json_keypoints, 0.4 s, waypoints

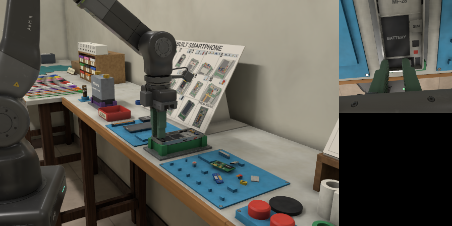R 431 48 50, 0 0 -100, 39 -92 0, 20. Camera 340 -779 333, 14 95 -27, 99 -14 0
{"arm": {"points": [430.8, 48.1, 170.4, 422.9, 66.2, 50.3, 438.6, 29.1, 50.4]}}

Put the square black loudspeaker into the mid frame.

{"arm": {"points": [430.3, 47.4, 170.2, 426.6, 56.9, 50.2, 434.5, 38.3, 50.2]}}
